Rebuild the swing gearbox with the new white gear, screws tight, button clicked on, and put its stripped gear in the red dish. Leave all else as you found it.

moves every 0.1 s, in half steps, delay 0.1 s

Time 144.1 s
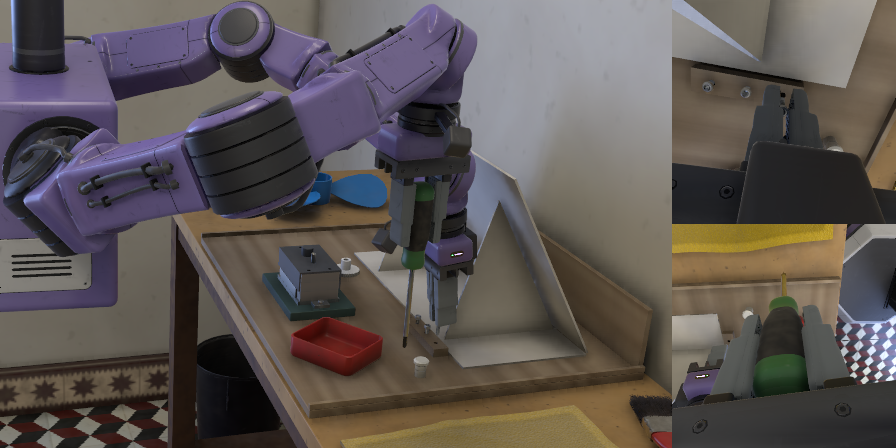C520 R528609534500600501411500454030e485565462 L545656583513599505534500406008e472572622

L499508498
L500508500
L500512500
L500516500
L500516500
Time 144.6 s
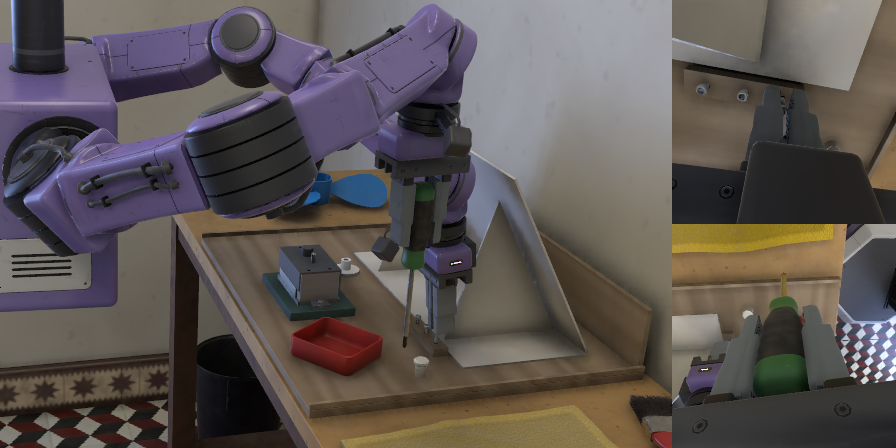C520 R528609534500600501411500454030e485565462 L545659582512599504534500406008e472574622

L500512500
hold
hold
hold
L498504501
L500508502
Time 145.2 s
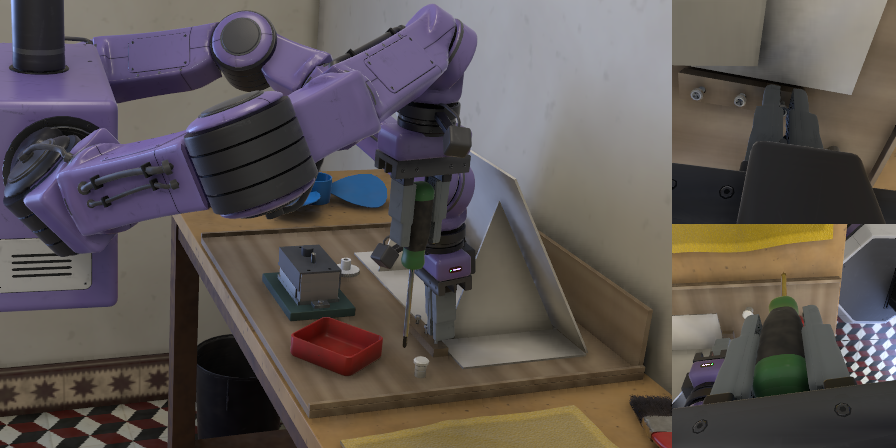C520 R528609534500600501411500454030e485565462 L545660582512599504534500406008e472575621

L500508502
L500504500500500500510
hold
hold
hold
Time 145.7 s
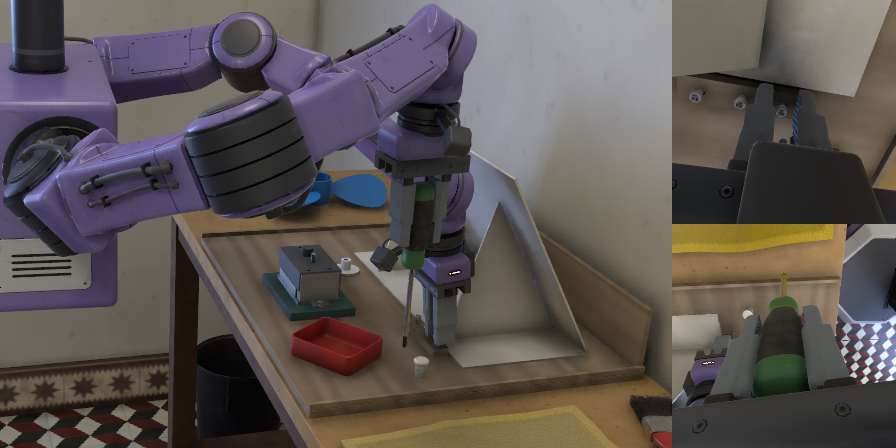C520 R528609534500600501411500454030e485565462 L545661582512599505534500406018e472575621

L500496500
L500474500
L500450500
L500428500
L498420501e489462514
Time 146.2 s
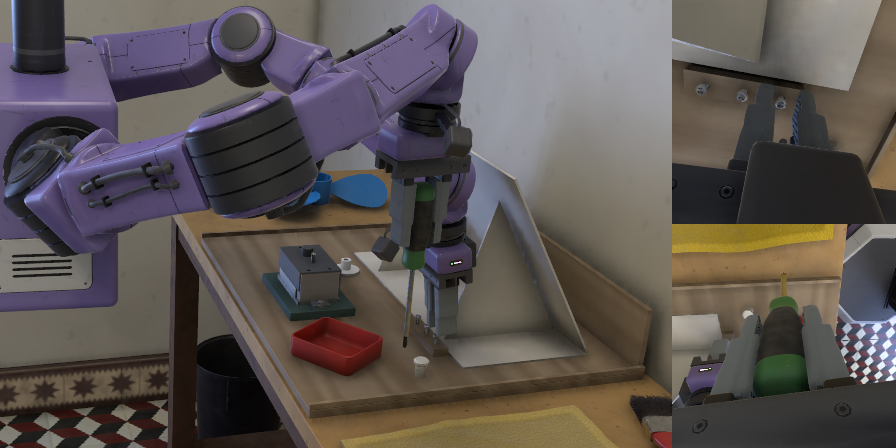C520 R528609534500600501411500454030e485565462 L545656582512599504534500406018e472573622

L490424506500508500500
L480434516501518502540
L459454536503540505540
L436468555506562508540
L413482572506586510527e466454611
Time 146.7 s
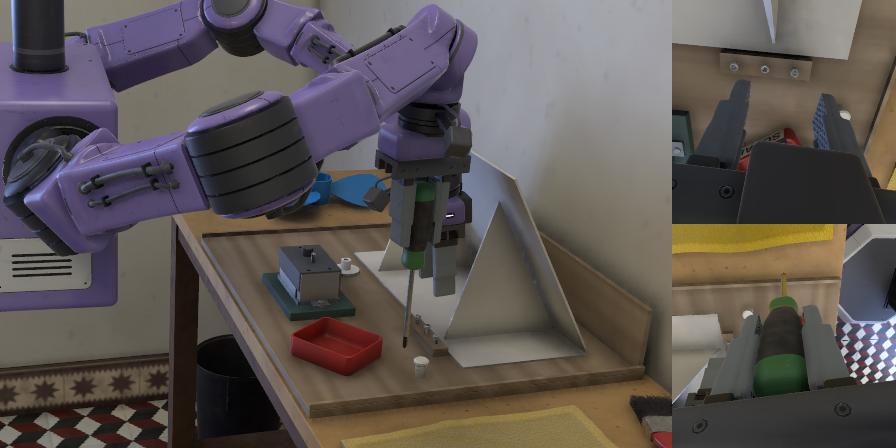C520 R528609534500600501411500454030e485565462 L540642586511599504520502402060e469563627

L398488585507600512500e458466628
L389492591505608513500e451482639
L386492593505610513500e442494636
L386494593504610511500e434506633
L391494590504608511500e430518625
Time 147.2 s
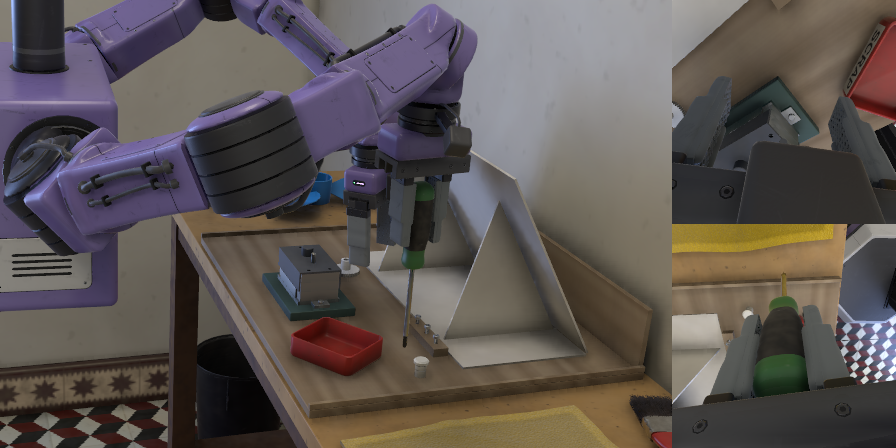C520 R528609534500600501411500454030e485565462 L516639606505600501440504420078e455556660

L399494581502598511500e431524611
L414498570502584509500e438528590
L439510550501558506500
L465522529501534504500
L485520511501514504500
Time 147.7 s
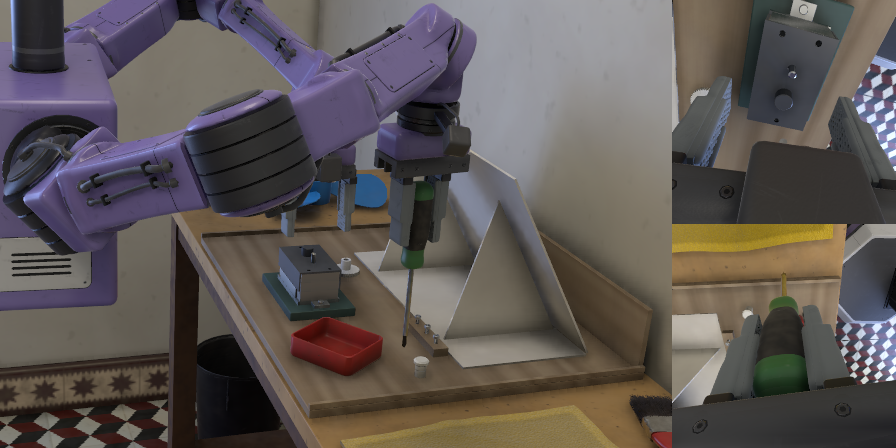C520 R528608534500600501411500454030e485565462 L499639619502600500407501464078e444560677

hold
hold
hold
hold
hold
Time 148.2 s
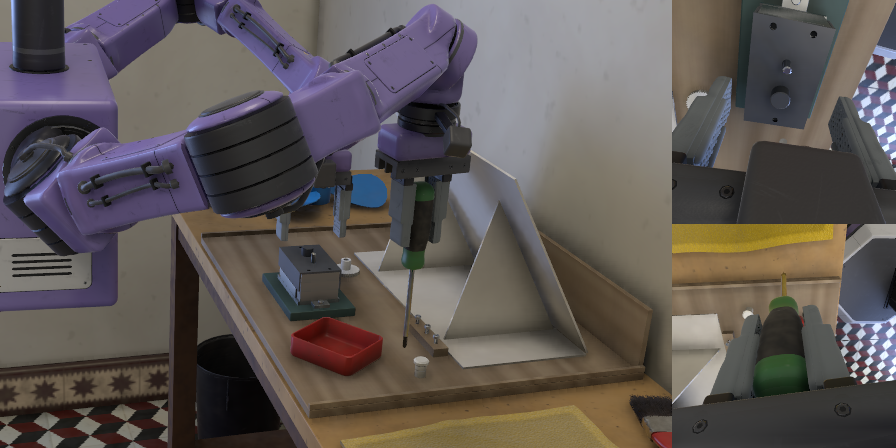C520 R528609534500600501411500454030e485565462 L498641619500600500406500467078e443562678

L500522500
L502542500
L500556502
L501554502
L500548500
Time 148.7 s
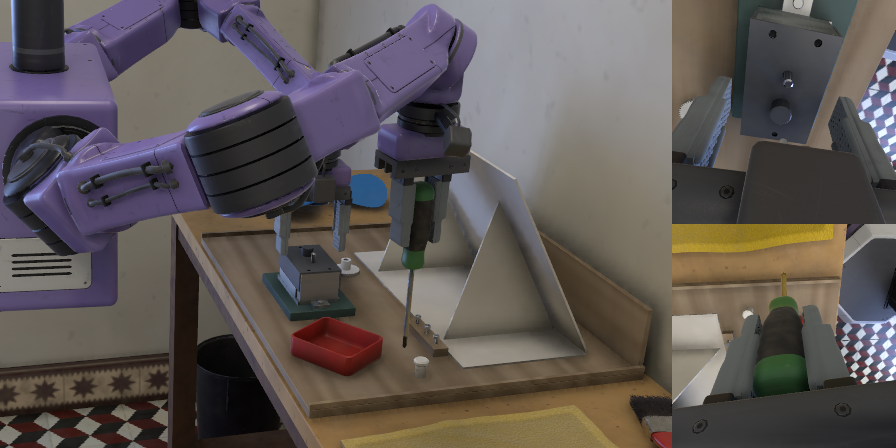C520 R528609534500600501411500454030e485565462 L498648619500600500406500467078e445564678

L500540500e509524504
L500524500e505518503
L500512500498500500460
L500502500498500500460
L500500500500500500460
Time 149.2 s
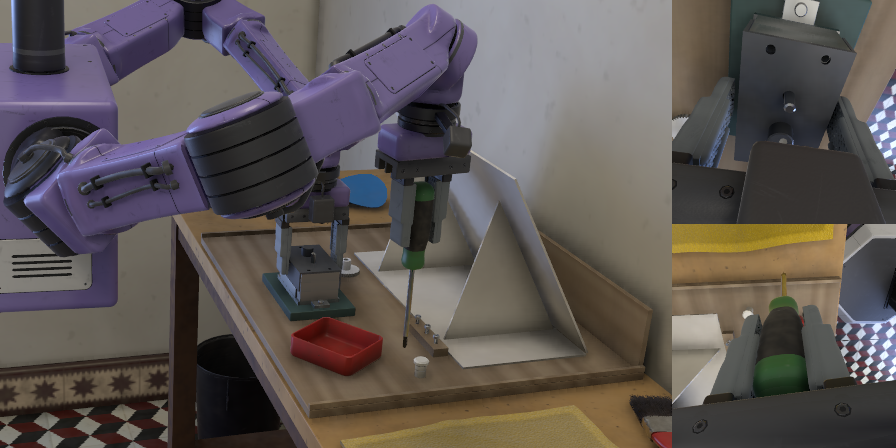C520 R528609534500600501411500454030e485565462 L498654619500600500406500467063e447568678

L500500500500500500490
L500500500500500500490
L500500500500500500490
L500496500
L500476500
L500452500
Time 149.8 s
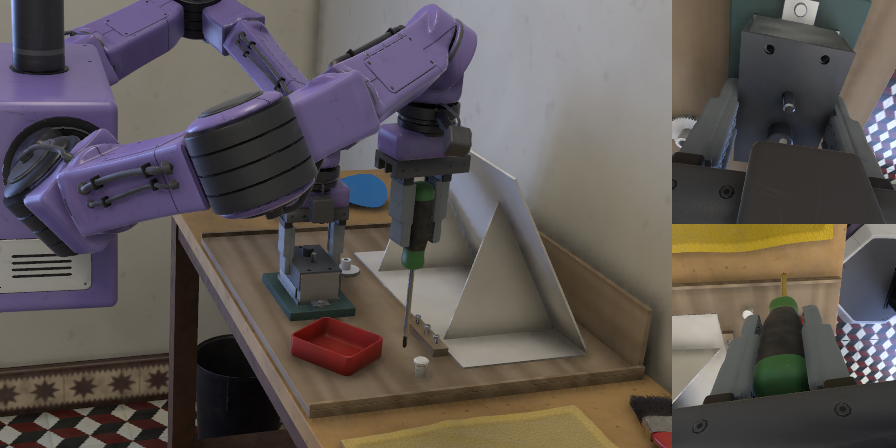C520 R528609534500600501411500454030e485565462 L498654619500600500406500467063e447568678

L500432500
L497426503
L492434517e468478513
L485448538
L473470574
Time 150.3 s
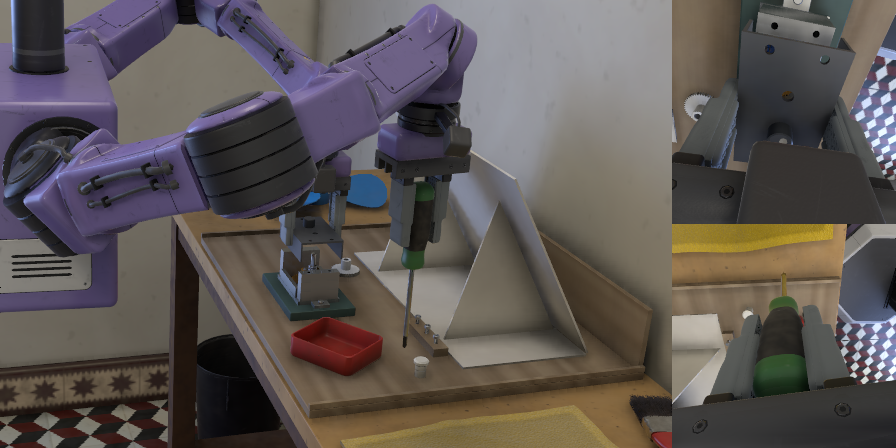C520 R528609534500600501411500454030e485565462 L498641621500600500406500467063e441562680

L459486605
L450498628e393540574
L446502633e385552570
L451510624e394558558
L459520607
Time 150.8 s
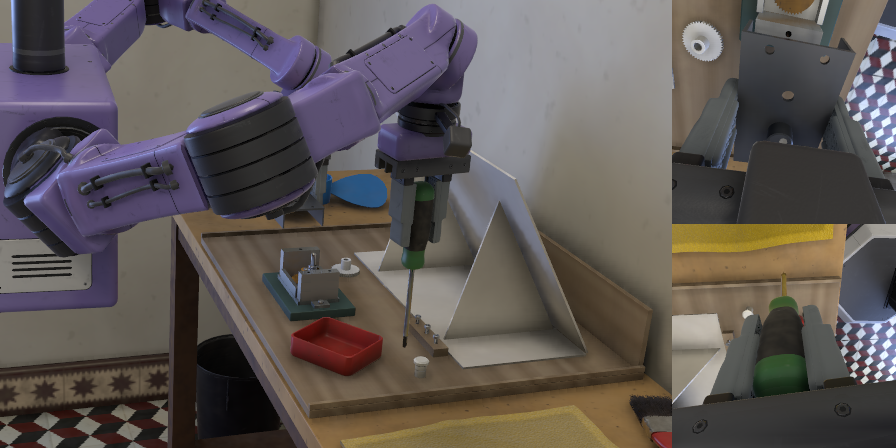C520 R528608534500600501411500454030e485565462 L489638641500600499406500467063e423567691

L470546575
L481566547
L491574521
L498566508
L500542500
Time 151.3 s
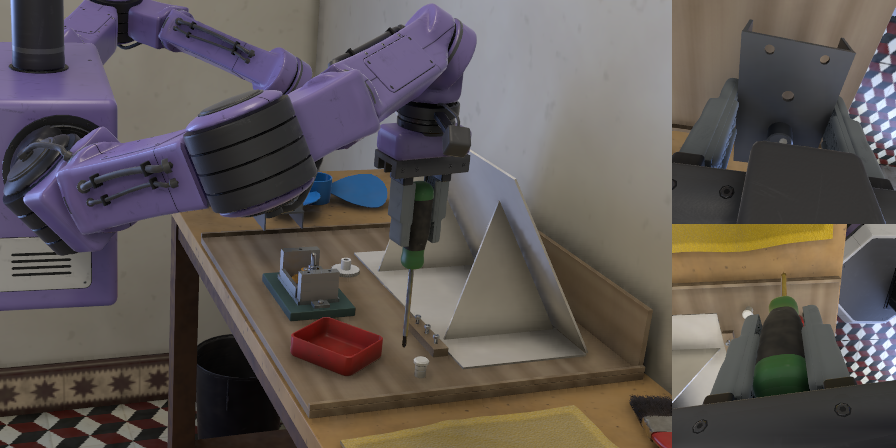C520 R528609534500600501411500454030e485565462 L483648657500600500406500467063e411577697

L500520500
hold
hold
hold
L500518500
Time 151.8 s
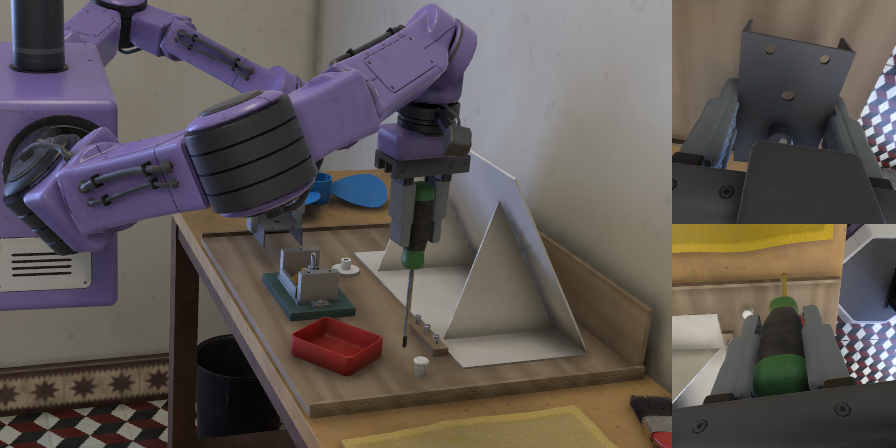C520 R528609534500600501411500454030e485565462 L483653657500600500406500467063e412578697

L499536498
L498546500
L498542500500498500500
L500534500
L500528500
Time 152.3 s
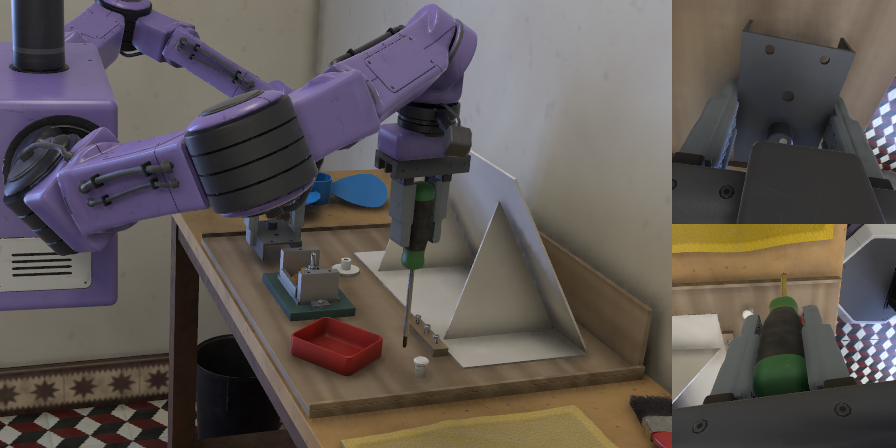C520 R528609534500600501411500454030e485565462 L483660657500600500406500467063e414579697

L500516500e506510499
L498508500500500500515e502510500
hold
hold
hold
